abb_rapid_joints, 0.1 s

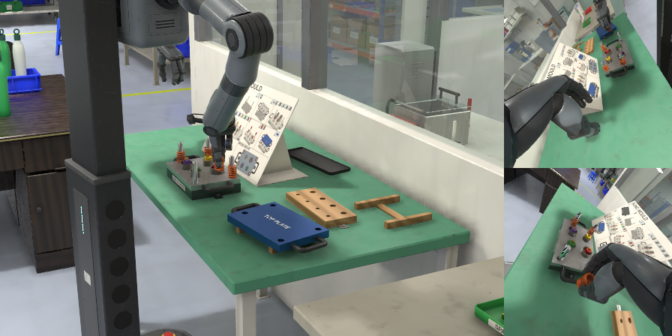R joints -2 78 -81 123 -43 -18 70, 195 -155 140, 0 0 -100, 54 84 0, 20, tips 17 28 123, 25 64 125, 6 65 125, -13 42 57. L joints 18 104 -55 107 143 -44 -97, 359 422 253, -1 1 -100, -25 97 2, 43, tips 17 -17 124, 26 -76 125, 6 -76 125, -13 -40 66. Torso joints 925. Base. Camera -884 -1887 828, 54 78 -33, 82 -57 -1
T_ROB_R: MoveAbsJ [-2.1,77.7,-80.9,123.0,-42.5,-17.5,69.6], vmax, fine, tool0;
T_ROB_R: g_MoveTo 19.7;
T_ROB_R: Set_thumb [16.8,28.1,123.4];
T_ROB_R: Set_index [25.0,63.8,124.6];
T_ROB_R: Set_middle [5.6,64.8,124.6];
T_ROB_R: Set_ring [-13.5,42.1,57.1];
T_ROB_L: MoveAbsJ [17.8,103.5,-54.9,107.3,142.8,-44.4,-97.3], vmax, fine, tool0;
T_ROB_L: g_MoveTo 42.8;
T_ROB_L: Set_thumb [17.2,-17.0,123.6];
T_ROB_L: Set_index [26.2,-76.1,124.5];
T_ROB_L: Set_middle [5.6,-76.4,124.7];
T_ROB_L: Set_ring [-13.1,-40.3,66.4];
Set_torso [924.9];
Set_base [0.0,0.0,0.0];

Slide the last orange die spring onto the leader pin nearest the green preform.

T_ROB_R: MoveAbsJ [12.0,75.4,-95.2,128.1,-30.9,-22.2,55.7], vmax, fine, tool0;
T_ROB_R: g_MoveTo 4.7;
T_ROB_R: Set_thumb [18.0,43.7,119.0];
T_ROB_R: Set_index [24.1,56.2,122.5];
T_ROB_R: Set_middle [5.6,56.7,121.5];
T_ROB_R: Set_ring [-13.2,41.3,57.5];
T_ROB_L: MoveAbsJ [17.8,103.5,-54.9,107.2,142.8,-44.5,-97.3], vmax, fine, tool0;
T_ROB_L: g_MoveTo 43.2;
T_ROB_L: Set_thumb [17.3,-16.8,123.4];
T_ROB_L: Set_index [26.3,-75.9,124.9];
T_ROB_L: Set_middle [5.6,-76.2,124.6];
T_ROB_L: Set_ring [-13.3,-40.3,66.1];
